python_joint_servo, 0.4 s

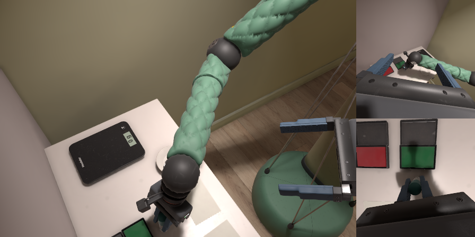R joints 37 19 -48 87 -151 82 30, 860 -50 61, 33 8 -94, 24 -97 0, 24. L joints 80 59 -90 136 26 -38 -118, 672 74 440, 66 -64 -39, -70 -71 0, 110. Torso joints 903. Camera 951 182 858, -32 -51 -80, -85 52 0
right.servo_j([0.653, 0.338, -0.834, 1.518, -2.629, 1.433, 0.520])
right.gripper.move(0.024)
left.servo_j([1.402, 1.022, -1.569, 2.373, 0.456, -0.670, -2.068])
left.gripper.move(0.110)
torso.move(0.903)

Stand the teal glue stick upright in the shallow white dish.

right.servo_j([0.663, 0.344, -0.825, 1.549, -2.619, 1.468, 0.524])
right.gripper.move(0.020)
left.servo_j([1.403, 1.022, -1.568, 2.373, 0.456, -0.670, -2.068])
